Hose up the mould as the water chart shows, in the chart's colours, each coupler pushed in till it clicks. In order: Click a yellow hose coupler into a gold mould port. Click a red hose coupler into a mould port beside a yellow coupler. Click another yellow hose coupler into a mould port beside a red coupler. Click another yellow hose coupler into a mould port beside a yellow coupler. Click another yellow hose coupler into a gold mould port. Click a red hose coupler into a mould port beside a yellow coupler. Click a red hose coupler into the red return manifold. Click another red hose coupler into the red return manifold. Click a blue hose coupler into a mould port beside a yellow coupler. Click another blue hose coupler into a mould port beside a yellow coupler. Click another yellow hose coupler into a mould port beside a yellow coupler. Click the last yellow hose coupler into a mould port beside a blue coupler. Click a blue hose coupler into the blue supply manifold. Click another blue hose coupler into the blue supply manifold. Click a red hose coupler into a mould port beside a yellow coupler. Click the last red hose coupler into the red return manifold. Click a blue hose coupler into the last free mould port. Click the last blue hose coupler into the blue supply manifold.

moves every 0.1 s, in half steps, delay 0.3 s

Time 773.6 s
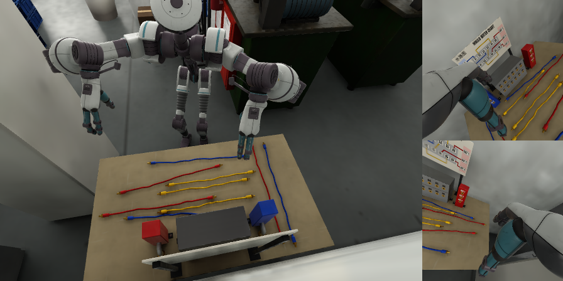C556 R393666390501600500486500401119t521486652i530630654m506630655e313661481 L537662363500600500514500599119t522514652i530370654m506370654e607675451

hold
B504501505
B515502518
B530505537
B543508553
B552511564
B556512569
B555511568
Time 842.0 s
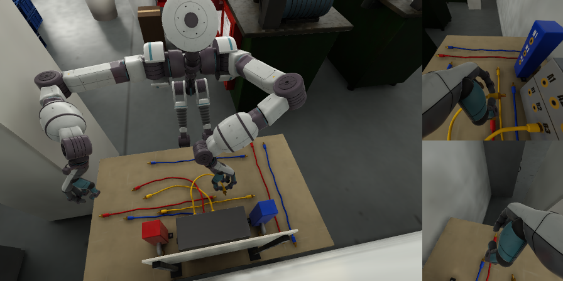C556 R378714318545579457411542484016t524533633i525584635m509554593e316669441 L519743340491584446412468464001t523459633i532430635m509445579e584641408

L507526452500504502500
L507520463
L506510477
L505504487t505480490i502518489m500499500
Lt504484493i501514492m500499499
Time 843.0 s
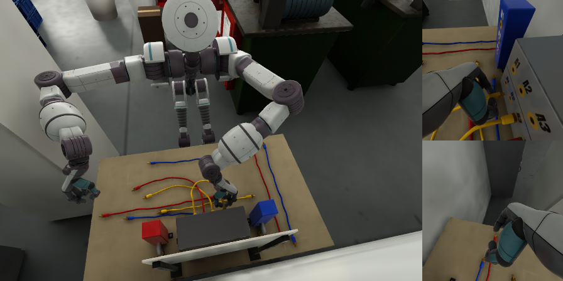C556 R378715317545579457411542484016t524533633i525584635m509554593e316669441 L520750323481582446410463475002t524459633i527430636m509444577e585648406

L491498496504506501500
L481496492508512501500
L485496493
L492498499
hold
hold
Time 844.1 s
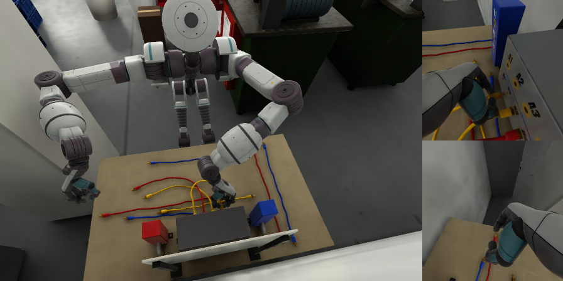C556 R378715317545579457411542484016t524533633i525584635m509554593e316669441 L517749321478583449409463479002t524459633i527429636m509444578e584648406

L503504496
L502502498
L503502496t503489495i502511494
L501500494
L501498492t503487494i502512493
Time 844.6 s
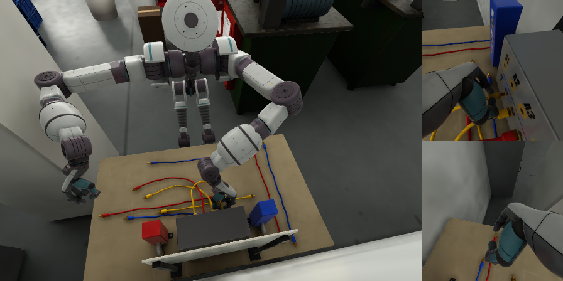C556 R378715317545579457411542484016t524533633i525584635m509554593e316669441 L518750320478583448409463480002t524459633i527429636m509444578e583649405

L502498490t503485494i503514492
L502498490t504483492i504516490
Lt504481491i504518489
Lt505479490i504520488
hold
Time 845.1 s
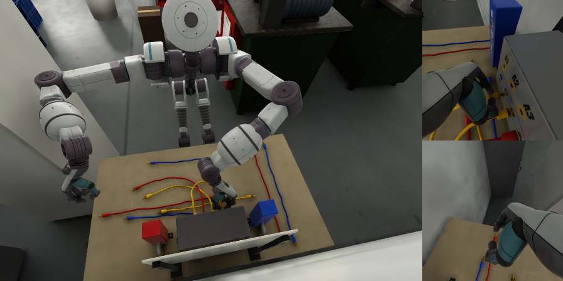C556 R378714318545579457411542484016t524533633i525584635m509554593e316669441 L518749319478583448409463480002t524459633i527429636m509444578e583649405

hold
L499500496i504520487
L497500504
L496500511
L497500516t504481490i504518488e503488505
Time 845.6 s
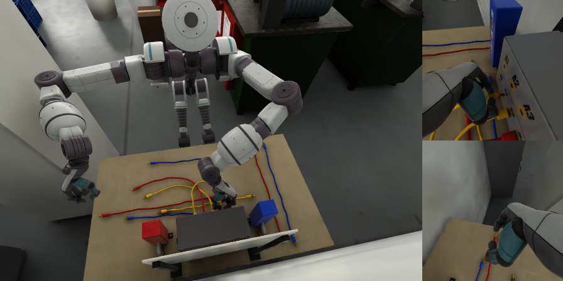C556 R378714318545579457411542484016t524533633i525584635m509554593e316669441 L518749319478583448409463480002t524458633i528429636m509444578e583649405

L498498512t503485493i503515491m500500499
L499498506t502489496i502511494
Lt502490496i502510494
hold
Lm500500501
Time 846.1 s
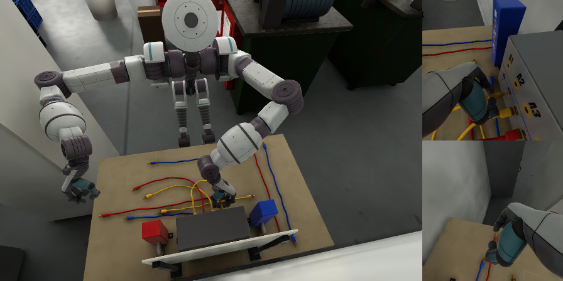C556 R378715317545579457411542484016t524533633i525584635m509554593e316669441 L517749322478583448409463480002t525459633i527429636m509444578e584647406

L501502496502500500500
L504502491
L504502489
L502502488
L501502492
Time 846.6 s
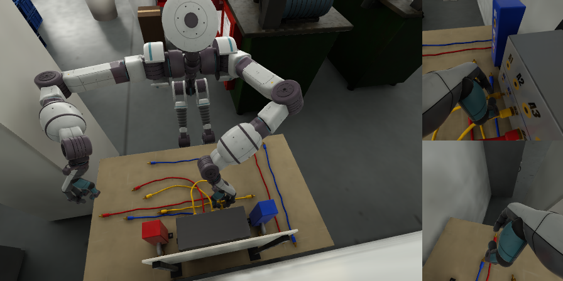C556 R378715317545579457411542484016t524533633i525584635m509554593e316669441 L517749321478583449409463479002t525459633i527429636m509444578e584647406

L501504496
L501504496t503488495i502512493
L501506494t503486494i503514492
L501504492t503484493i503516491
L502500490t504482492i504517490
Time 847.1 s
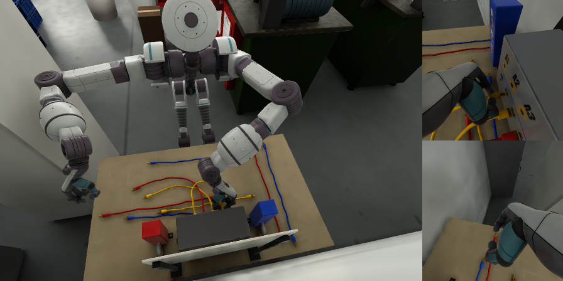C556 R378714318545579457411542484016t524533633i525584635m509554593e316669441 L518750320478583449409463479002t524459633i527429636m509444578e583648405

L502498488t504481490i502520487
L502498488t506480490i501521486
hold
Li504520487
hold
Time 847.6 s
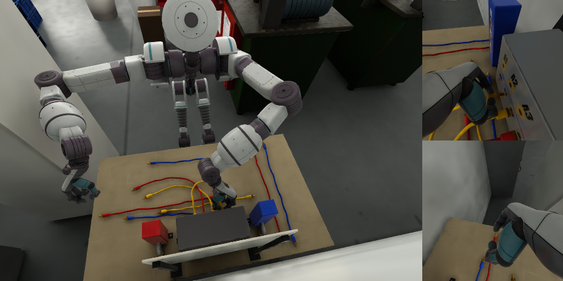C556 R378714318545579457411542484016t524533633i525584635m509554593e316669441 L518750319478583449409463480002t523458633i527429636m509444578e583649405

L502500490
L501500492
L500500498
L499500506
L498500512
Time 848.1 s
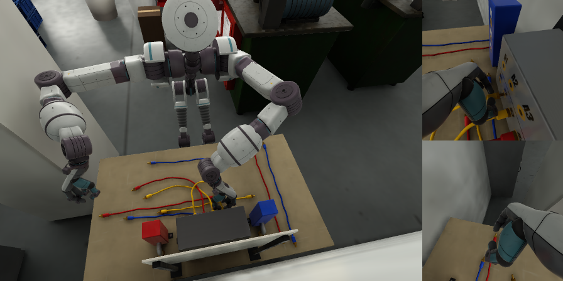C556 R378714318545579457411542484016t524533633i525584635m509554593e316669441 L518750319478583449409463479002t523458633i528429636m509444578e583649405

L497500518t505481491i503519487
Lt505485493i502516490m500500499
Lt504489496i501512493
L500500500502500500500t504491496i500511493
hold
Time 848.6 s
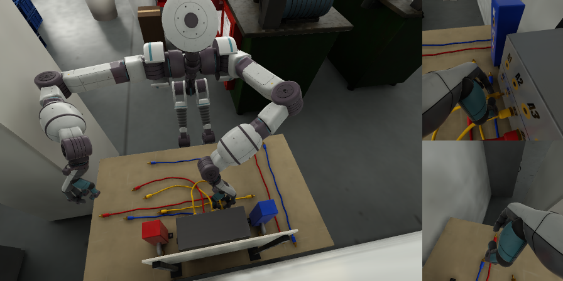C556 R378715317545579457411542484016t524533633i525584635m509554593e316669441 L517750321478583449409463479001t524458633i528429636m509444578e584648405

Li501510494m500500501
hold
hold
hold
L500500500500502500500
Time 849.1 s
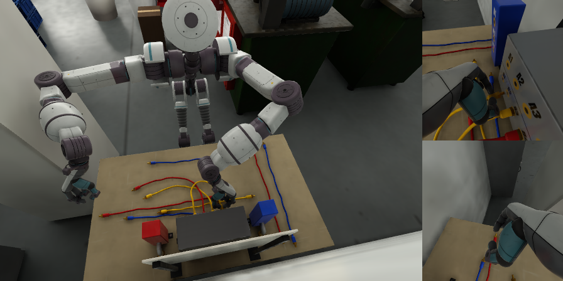C556 R378715317545579457411542484016t524533633i525584635m509554593e316669441 L517750322478583450409463479002t526459634i527429636m509444578e584648406

L500496498504508501500
L501490496508512501500
L501490496508508501500
L501494494
L501500492
L500500490
